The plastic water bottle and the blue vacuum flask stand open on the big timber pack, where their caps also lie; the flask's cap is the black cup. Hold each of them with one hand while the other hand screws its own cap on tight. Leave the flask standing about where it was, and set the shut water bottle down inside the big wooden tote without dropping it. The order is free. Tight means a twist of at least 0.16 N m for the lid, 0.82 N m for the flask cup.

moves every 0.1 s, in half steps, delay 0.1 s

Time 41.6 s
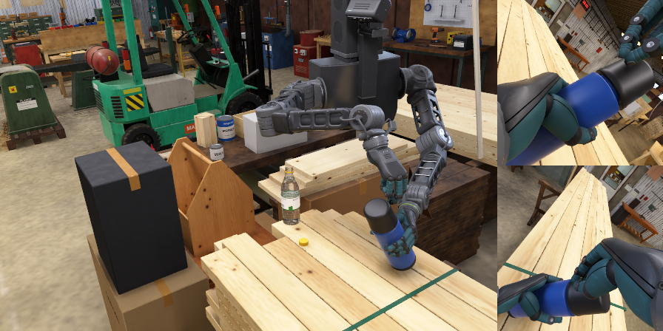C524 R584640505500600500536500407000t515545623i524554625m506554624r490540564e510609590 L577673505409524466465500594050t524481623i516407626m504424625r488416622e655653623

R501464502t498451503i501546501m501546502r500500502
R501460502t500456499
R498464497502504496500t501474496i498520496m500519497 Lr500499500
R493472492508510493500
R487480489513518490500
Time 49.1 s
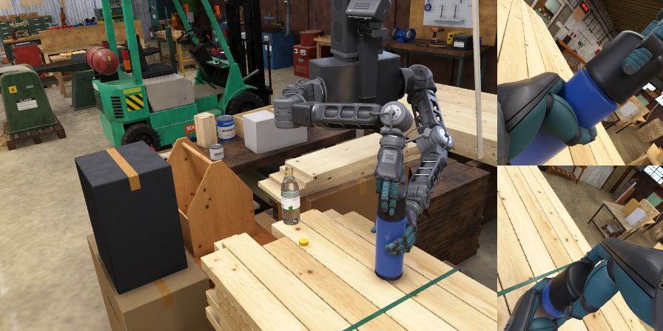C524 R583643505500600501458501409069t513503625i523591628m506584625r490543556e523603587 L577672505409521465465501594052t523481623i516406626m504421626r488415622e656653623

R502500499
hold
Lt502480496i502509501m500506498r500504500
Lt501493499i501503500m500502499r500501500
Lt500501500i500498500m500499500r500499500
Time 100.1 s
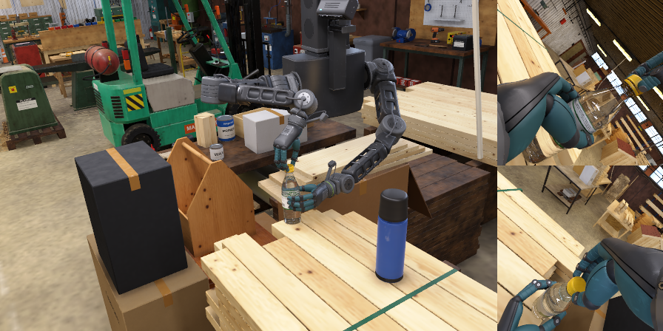C524 R522650587500600500424500435023t511526624i524563625m506564625r490543556e459595646 L521679588400499501501500600053t515487624i521420625m504419625r488418622e630657672

R500498500500554500500t512530489i498486495
R502498499501548502500
Rt513530489
R500498500
hold
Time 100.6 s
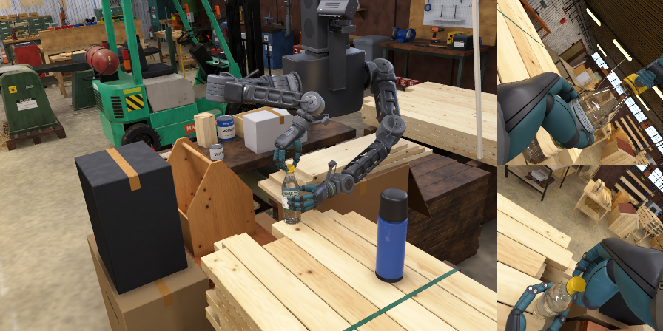C524 R522650587500600500409500458023t511526624i525562625m506564625r490543555e465593641 L521679588400499501501500600053t515487624i521420625m504419625r488418622e630657672

Rt515530489i496485494
hold
hold
hold
hold
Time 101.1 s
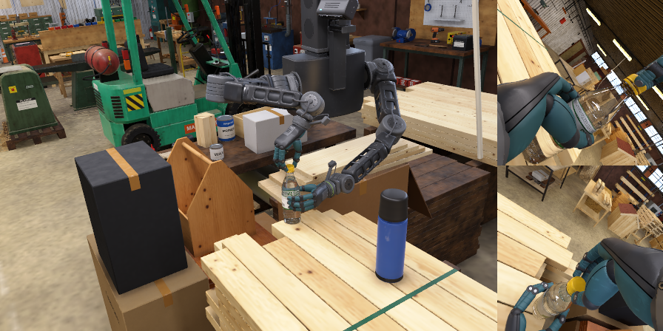C524 R522650587500600500410500457023t511525624i524563625m506564625r490543555e465593641 L521679588400499502502500600053t515487624i521420625m504419625r488418622e630656672

R499498498502480499500t516531488 Lt502480497i499511498m500505499r500503500
R499498498502460499500 Lt500497500i500502500m500501500r500501500
R500498500499470498500 Lt500502500i500498500m500498500r500498500
Lt500504500i500497500m500497500r500496500
R499498498t503530489m500490495 Lt500509500i500493500m500492500r500492500
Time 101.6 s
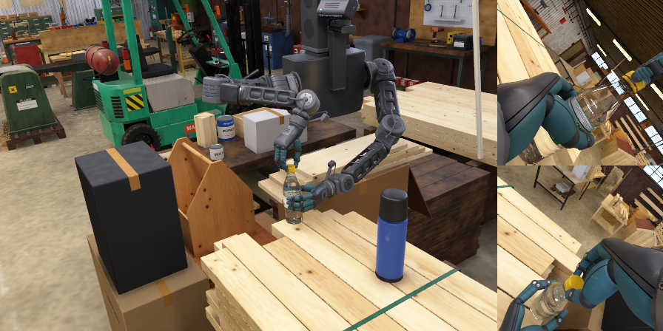C524 R522650587500600500420500440021t525526624i523565625m506559624r490543555e461595644 L520679588400499501501500600056t515488624i521417625m504417625r487416622e630656672

Rt495528490i498481493m500492496 Lt500518500i500484500m500481500r500483500
Rt492527490 Lt500514500m500487500r500488499
Rt491527490i499481493 Lt500507500i500493500m500494500r500494499
hold
hold
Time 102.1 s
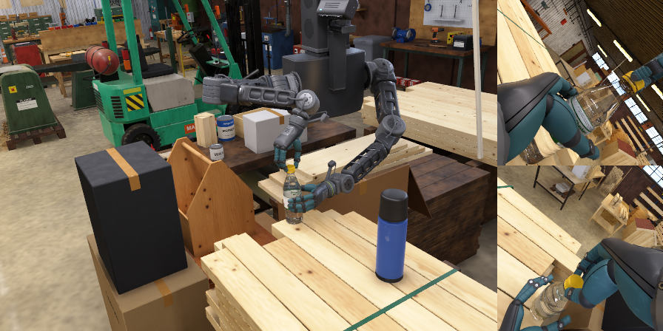C524 R522650587500600500420500441022t522526624i523565625m506561624r490543555e461595644 L521679588400499501501500600089t515505625i521401626m504402625r487401621e630657672

hold
Rt498528491m500489495 L506500499
L515498498500504500500t500506499i500494499m500493500r500493500
R500494500500496500500 L532494491500514500500t500507498i500493498m500492500r500494500
R500488500500492500500t500530489i498484494 L549486481500524500500r500494500
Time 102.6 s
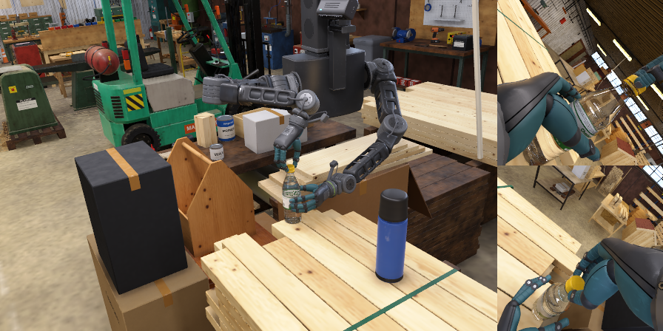C524 R522650587500600500420500440023t517525624i524564625m506562625r490543555e461595644 L524679588400498505505500600096t515510624i521395625m504396625r487396622e633653670

R502476499500486500500 L567470473500534500500e512426465
R503464501500476500500 L576452475499538498500e508434470
R503450505500462500500 L579434485501530497500e541440479
R504444511500450500500 L580414495501518497500e581440484
R509444516499440498500 L583396508498508497500e612426494
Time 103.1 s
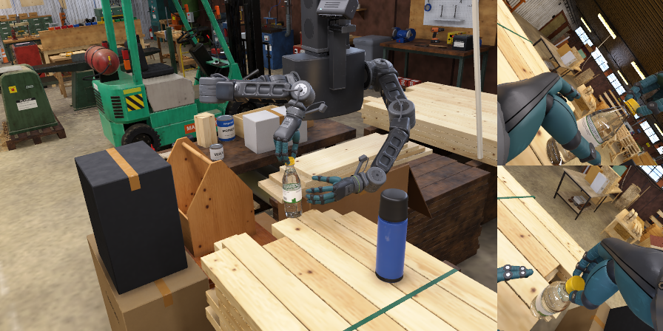C524 R522640589500600500440500420023t515526624i524564625m506563625r490543555e456596650 L544664584405500531531500595096t515512623i521399626m504394625r487393622e643635663

R511450519499438498500 L583388517498500497500e616402500
R511452519500438500500 L590406524499496498500
R511454519502440499500 L596436530498498497500
R511458519502444499500 L605468541498498497500e599446540
R509460516500450500500 L612488546498498497500
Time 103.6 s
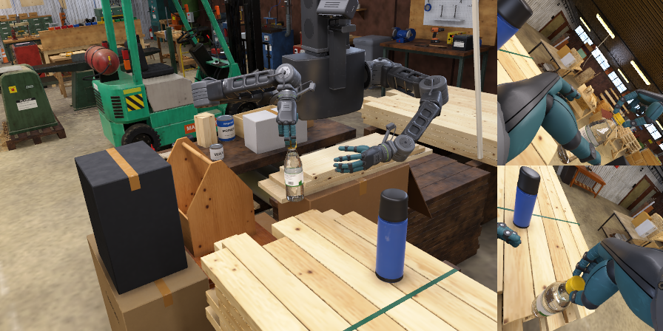C524 R525628594500600500492500400023t515526624i524564625m506563625r490543555e448603659 L569644591404504528528500596096t515512623i521399626m504394625r487393622e673615669

R507472512500464500500 L608504547501498497500
R502482508500478500500 L594508543499498498500
R502488503500488500500 L569510532
R500494500 L543506519
L520502507
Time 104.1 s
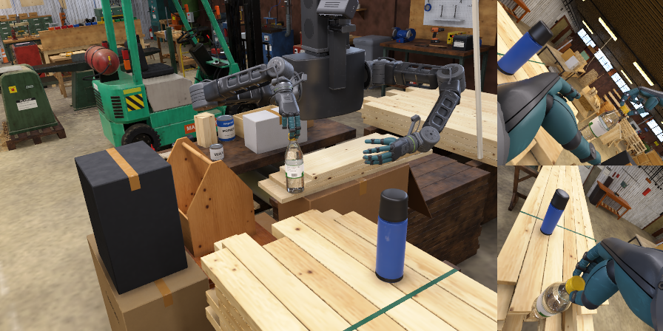C524 R526624596500600500512500401023t515526624i524564625m506563625r490543555e446605662 L591645601404505526526500597096t515512623i521399626m504394625r487393622e690611681

hold
hold
hold
hold
hold
